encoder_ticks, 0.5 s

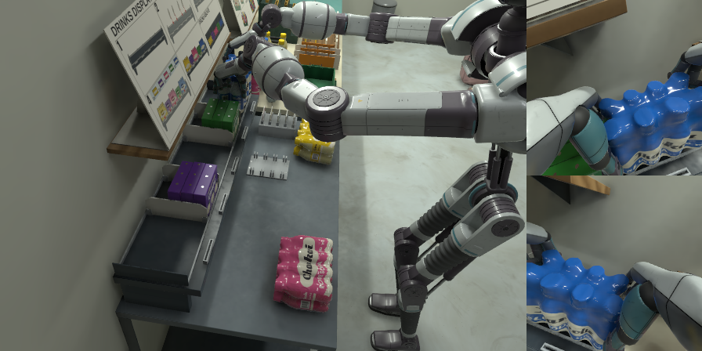R joints 70 54 -49 70 76 -55 14, 858 -466 259, 0 29 -96, 100 -3 -1, 64, tips 12 -1 153, 19 112 154, 8 56 79. L joints 89 -3 -82 58 43 -63 76, 858 -291 259, 0 -24 -97, -100 -5 1, 63, tips 8 -1 152, 19 -113 156, 8 -56 78. Torso joints 535. Base. Camera 562 1095 1089, 8 -74 -67, -99 -15 5
2842,2658,1488,2849,2912,1425,2202,64,12,-1,153,19,112,154,8,56,79,3064,2010,1113,2711,2534,1329,2910,63,8,-1,152,19,-113,156,8,-56,78,535,0,0,2048

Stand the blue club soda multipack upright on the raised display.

2834,2624,1484,2808,2926,1447,2153,49,22,38,153,26,71,150,8,55,80,3069,1987,1060,2659,2561,1396,2910,48,22,-39,153,24,-81,157,8,-56,78,536,0,0,2048
